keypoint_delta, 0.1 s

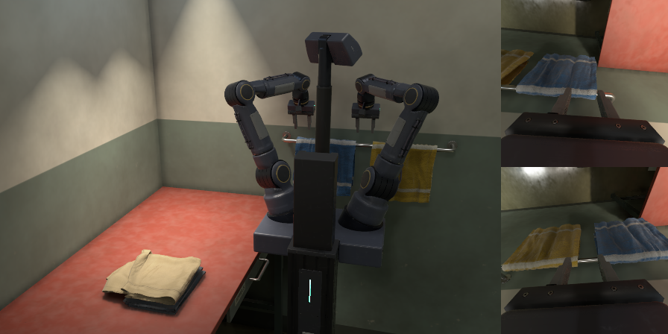R 479 516 2025, 11 93 36, -96 0 29, 50. L 221 515 2104, 11 93 36, -96 0 29, 49. Base. Camera 1768, -1 32 95, 100 2 0

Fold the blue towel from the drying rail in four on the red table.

R498507500502496510502496510 L496507501503496509503496509 B500500500
